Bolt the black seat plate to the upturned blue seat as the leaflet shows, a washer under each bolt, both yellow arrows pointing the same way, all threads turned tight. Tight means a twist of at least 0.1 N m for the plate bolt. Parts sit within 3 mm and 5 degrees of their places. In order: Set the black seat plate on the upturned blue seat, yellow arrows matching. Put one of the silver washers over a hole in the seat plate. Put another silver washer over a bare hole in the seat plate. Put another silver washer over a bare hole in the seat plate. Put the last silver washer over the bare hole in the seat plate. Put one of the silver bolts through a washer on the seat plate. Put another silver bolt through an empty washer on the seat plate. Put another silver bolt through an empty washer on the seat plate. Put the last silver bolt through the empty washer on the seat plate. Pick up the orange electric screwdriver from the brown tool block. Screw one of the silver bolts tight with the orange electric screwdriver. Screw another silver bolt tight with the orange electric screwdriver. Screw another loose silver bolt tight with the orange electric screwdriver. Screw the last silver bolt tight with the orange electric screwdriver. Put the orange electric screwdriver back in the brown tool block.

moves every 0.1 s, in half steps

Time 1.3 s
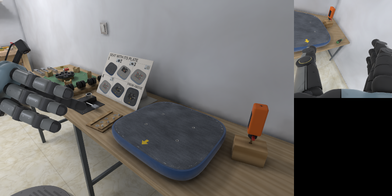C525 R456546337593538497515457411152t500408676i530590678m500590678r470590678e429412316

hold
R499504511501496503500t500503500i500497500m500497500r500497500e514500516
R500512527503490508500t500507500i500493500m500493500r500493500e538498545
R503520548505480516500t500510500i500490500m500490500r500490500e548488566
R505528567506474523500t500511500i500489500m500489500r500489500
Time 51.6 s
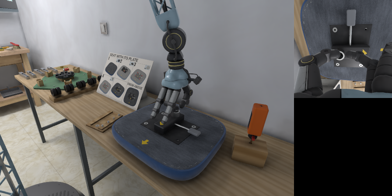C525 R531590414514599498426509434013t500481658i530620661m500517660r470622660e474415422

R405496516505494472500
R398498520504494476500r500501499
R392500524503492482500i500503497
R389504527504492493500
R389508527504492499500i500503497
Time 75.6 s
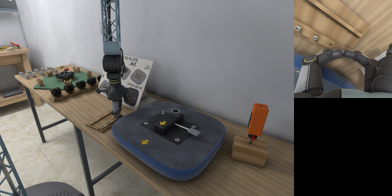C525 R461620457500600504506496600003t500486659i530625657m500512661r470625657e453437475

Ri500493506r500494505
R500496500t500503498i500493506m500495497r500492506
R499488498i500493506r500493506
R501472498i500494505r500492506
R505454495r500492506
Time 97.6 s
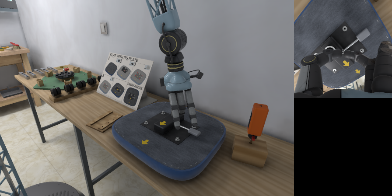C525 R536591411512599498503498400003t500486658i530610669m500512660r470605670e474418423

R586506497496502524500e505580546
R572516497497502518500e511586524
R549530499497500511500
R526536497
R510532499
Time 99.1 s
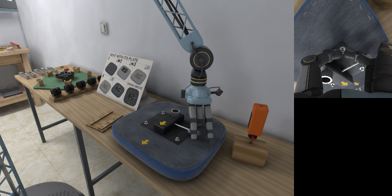C525 R550606410500600496503496400003t500486658i530610669m500512660r470605670e478447428

hold
hold
R498498501
R498500501
R501506502
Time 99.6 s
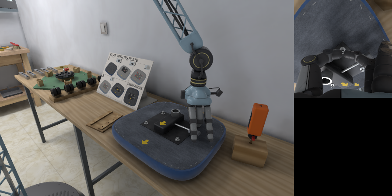C525 R550606410500600496503496400003t500486658i530610669m500512660r470605670e478448428

R502510501
R502508499
hold
Rt500502499m500495497
hold
Ri500503498m500496498
R500498500t500501500i500501499m500499500
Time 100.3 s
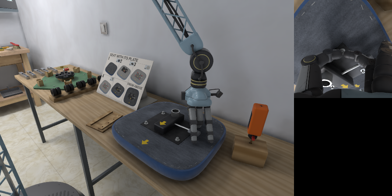C525 R550608410500600497503497400003t500486658i530611668m500512660r470605670e478449428

Rt500499500i500501500m500501500
R500496500
R500494500t500498500m500502500
R500484500t500497500i500503498m500504500r500506496
R500472500t500494500i500507494m500506500r500511493
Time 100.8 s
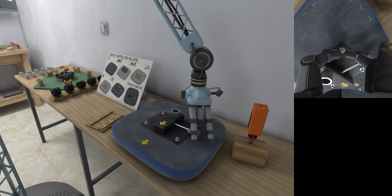C525 R550606410500600496503496400007t500484658i530611668m500514660r470608669e478448428

R504450499t500491500i500506495m500509500r500512492
R505430496t500489500i500505496m500511500r500510493
R514408490500500494500t500487500i500513489m500512499r500509494
R520398484500498485500t500487500m500512500r500507495
R528402475501490473500t500487503m500512503r500505496
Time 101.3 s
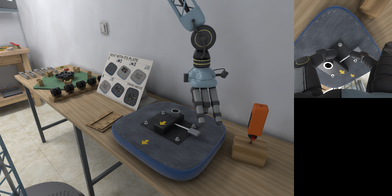C525 R554585407508600497504496400038t500469658i530620661m500530660r470623658e476430428

R532416474498478463500t500490505i500505496m500510506r500502498
R532438472492464465500i500505496
R529454477488454470500r500503497
R528468480484450480500i500502498m500501501
R528472482482448486500
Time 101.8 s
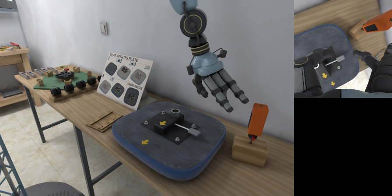C525 R562571401534594496537483409055t500460664i530623658m500538666r470622659e474411415

R524478483479448493500
R524480483478446496500
R525482485477446500500t500499500
R524484483477448500500i500503497
R522486483476448503500
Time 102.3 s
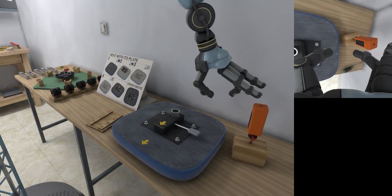C525 R568567398537593495571468437055t500460664i530623659m500538666r470622659e474409409

R520488484476448503500
R521490486476448505500
R521492486478448504500
R523490485476446505500
R521492486477446506500
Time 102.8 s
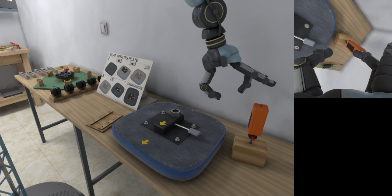C525 R573565394537593493591462484055t500460664i530622659m500538666r470622659e475410405

R521492486477448508500
R521494486479448508500
R521494486479448508500
R519494486480448510500
R520494488480446510500
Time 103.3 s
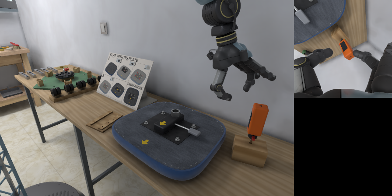C525 R579563390533594491588473539056t500460664i530622659m500538666r470622659e476413397

R521496486480446510500
R521496486482446509500
R521498486482446509500
R523498485483446507500
R523498485483446507500
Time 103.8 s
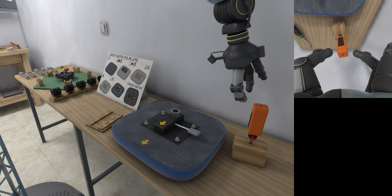C525 R584562386530595491559489580056t500460664i530622659m500538666r470622659e478419388

R521498486483450507500
R519500486485456504500
R518500489490466501500
R516502489492476500500
R509502493496486501500
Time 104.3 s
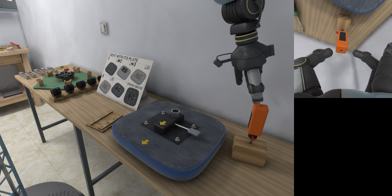C525 R589562383530595490531500595056t500460664i530622659m500538666r470622659e478424382

hold
hold
hold
R502508499500506500500
R506518498500512500500
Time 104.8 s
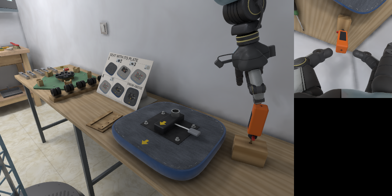C525 R589563383529595490533500595056t500460664i530622659m500538666r470622659e478425382

R508532498500516500500
R511542495500520500500
R514556492500516500500
R520564490499510498500
R518560491
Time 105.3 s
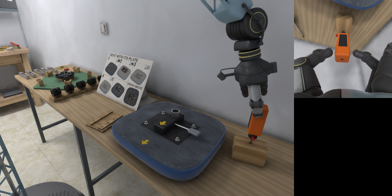C525 R593576381528595486544500590056t500460664i530622659m500538666r470622659e481439386

R514548492
R511532495
R507522496
hold
R502502499
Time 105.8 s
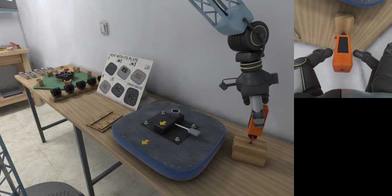C525 R595582380528595486544500590056t500460664i530622659m500538666r470622659e481450386

hold
hold
Rt500502497i500502498m500498497r500502498
Rt500505494m500495494
Rt500509495m500492495
Rt500510497i500503497m500490497r500503497
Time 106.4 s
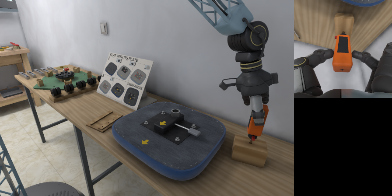C525 R595582380528595486544500590047t500464659i530621660m500534661r470621660e481450386

Rm500490499
Rt500506499m500498499
Rt500497503i500503497m500494497r500503497
Rt500505500i500499500m500483492r500500499
Rt500512496i500496503m500472485r500496503
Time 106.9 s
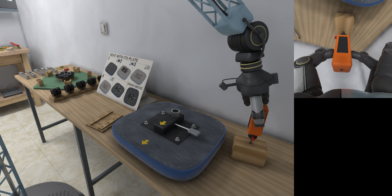C525 R595582380528595486544500590038t500467660i530620661m500528660r470620661e481450386

Rt500516494i500494505m500472485r500494505
Rt500518491i500495504m500469484r500494504
Rt500520488i500496503m500470485r500496503
Ri500496502r500496502
Ri500496502r500494504
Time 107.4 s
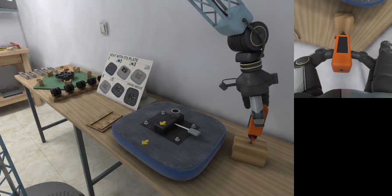C525 R595583380528595486544500590035t500468659i530609669m500526660r470609669e481450386

Ri500498501r500496503
R500496500i500494503r500494503
R500484500i500492504r500497502
R500470500i500493504r500499500
R499448498i500493503r500498501
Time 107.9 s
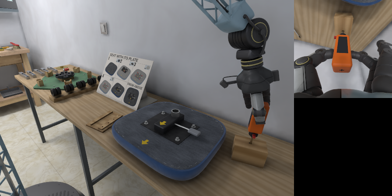C525 R596579380529595486544500590035t500468659i530601673m500526660r470604672e481448386

R496432501i500494503r500498501
R495414504r500497502
R484408511
R458432528499494502500
R429464549499488502500e483402513
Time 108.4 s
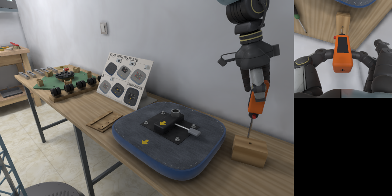C525 R590561383529595487542500591035t500468658i530596676m500526660r470601674e479427386

R411488560499482502500i500499500r500501499
R411490562498480501500
R409496561498480501500
R411498562500480500500r500498501
R411502562501482502500
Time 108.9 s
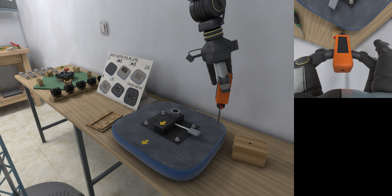C525 R567560399532594491525501597035t500468658i530595676m500526660r470601674e474406395

R414502557499482502500
R425504550499486502500
R440504539498490501500
R459506526
R474506518501498502500
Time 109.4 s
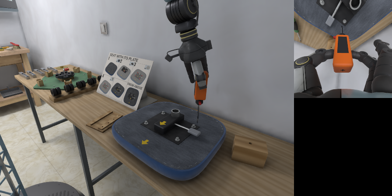C525 R552562410532594493516502599035t500468658i530595676m500526660r470600675e470398408

R486502510
hold
R500498500
hold
hold
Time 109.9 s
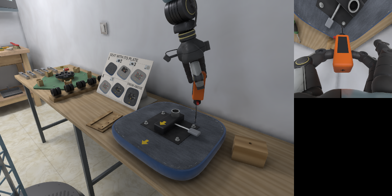C525 R551562411531595493516502599035t500468658i530595676m500526660r470600675e470398409

R495504497506498498500
R491508498512496497500
R493510496
R498508499
R501508502
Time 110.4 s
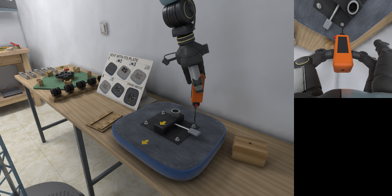C525 R550565411533594499514496599035t500468658i530595676m500526660r470600675e471399404

R501508502
R499510498
R498512499
R498512501
R498516501
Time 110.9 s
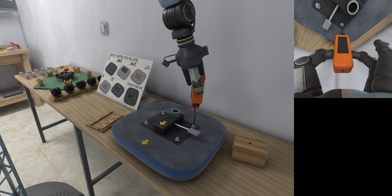C525 R550566411533594499514496599035t500468657i530595676m500526660r470600675e471400405

R498518499
R498518499501500502500
hold
hold
hold
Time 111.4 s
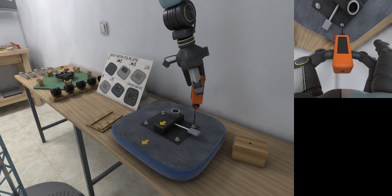C525 R550567410533594499514496599035t500468656i530595676m500526659r470600675e472401404

Rt500518493m500469484r500499500
hold
hold
R498516501r500497501
hold
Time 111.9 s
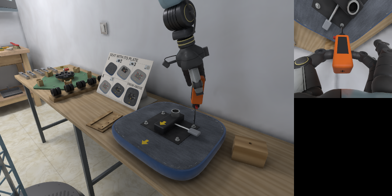C525 R550567410533594499514496599035t500468657i530595676m500526659r470597675e472401404

hold
hold
hold
R496516501
hold
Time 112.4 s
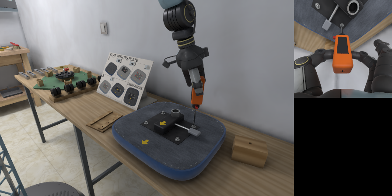C525 R550568411533595499514496599035t500468657i530595676m500526659r470596676e472401404

hold
hold
hold
R498514499
hold
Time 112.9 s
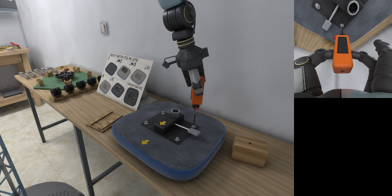C525 R550568411533595499514496599035t500468657i530595676m500526659r470596676e472402405

R498514499
R498514501
R498514501
hold
hold
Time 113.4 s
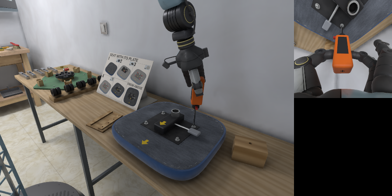C525 R550568411533595499514496599035t500468657i530595676m500526659r470596676e472402405

R498514501
hold
hold
R498514499
hold
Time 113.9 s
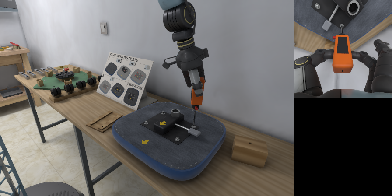C525 R550568411533595499514496599035t500468657i530595676m500526659r470596676e472402405

R498514499
R498514501
hold
hold
R496510499502498499500
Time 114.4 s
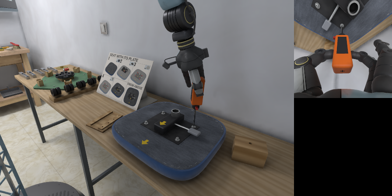C525 R550568411533595499513497599035t500468657i530595676m500526659r470596676e472402404

R496506499502494499500
R498500499500494500500
R498494499
R498482501
R494470502
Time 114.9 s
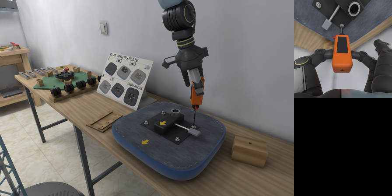C525 R550567411533594500509496600035t500467658i530595676m500525660r470596676e472401402

R482454501
R466446503500502500500
R443442510500504500500
R419448514500504500500
R403460517500504500500
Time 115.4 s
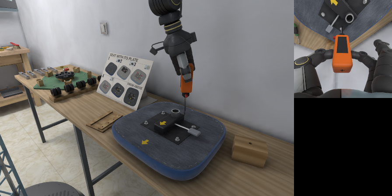C525 R536554413534594500511496599035t500467658i530595676m500525660r470596676e464386409

R397474516500506500500
R395492517501506502500
R395504517499506502500
R397518516498506501500
R402528515498506501500
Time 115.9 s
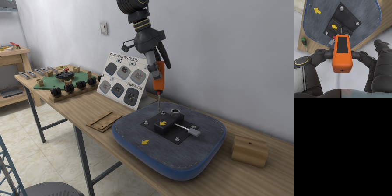C525 R513553417534594499516495599035t500467658i530595676m500525660r470596676e454379432

R420538512498504501500
R444540507
R466534503
R482526501
R490514503
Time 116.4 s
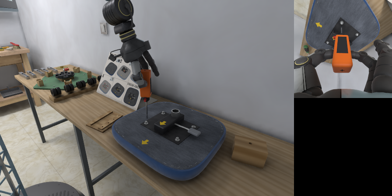C525 R499563419534594498518496598035t500467658i530595676m500525660r470596676e452387447

hold
R500498500
hold
hold
R499504502499498502500
R497510503499494502500t500519491r500499501
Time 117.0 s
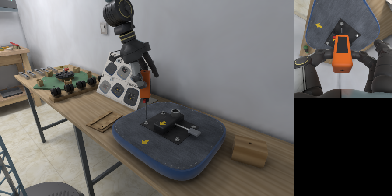C525 R499563419533594498517496598035t500467658i530595676m500525660r470596676e453388447

R497512503
R498510501
R500510500
R500512500
R500512500
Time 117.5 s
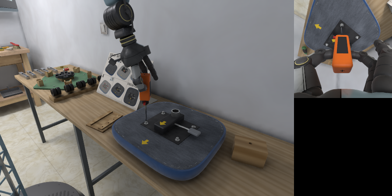C525 R499567419533595498515497599035t500467657i530595676m500525659r470595677e454391448

R500514500
R500514500
hold
hold
R500514500
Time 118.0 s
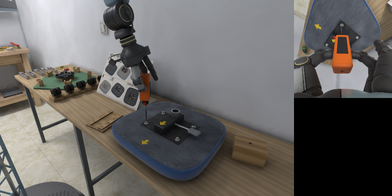C525 R499567419533595498515497599035t500467656i530595676m500525659r470595677e454391448

hold
hold
hold
hold
R500514500
